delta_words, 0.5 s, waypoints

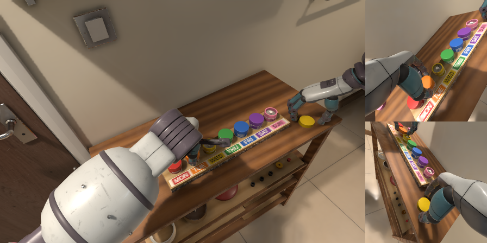R 379 582 520, 1 100 0, -92 0 40, 62, tips 22 17 153, 30 99 155, 5 99 155. L -30 542 381, 0 100 0, 2 0 -100, 44, tips 22 -23 154, 30 -88 155, 5 -87 154. Camera 609, -8 73 68, 99 11 0

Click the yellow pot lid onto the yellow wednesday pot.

R right 1 down 8 tipaway 0 close 27t500515500i500486500m500486500 L left 12 up 22 away 2 open 20t499509500i500488500m500488500
